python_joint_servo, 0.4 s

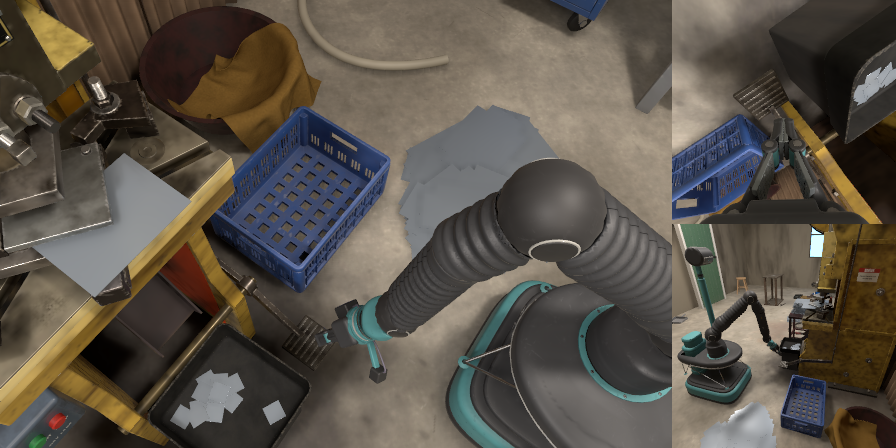R joints -30 44 126 -1 -22 55, 529 272 281, 45 26 -86, 31 85 42, 0. Torso joints 122. Camera 376 523 1332, 24 -40 -89, -81 -58 4
arm.servo_j([-0.524, 0.769, 2.205, -0.010, -0.377, 0.959])
arm.gripper.move(0.000)
torso.move(0.122)

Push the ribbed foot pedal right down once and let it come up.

arm.servo_j([-0.502, 0.961, 2.087, -0.010, -0.432, 1.021])
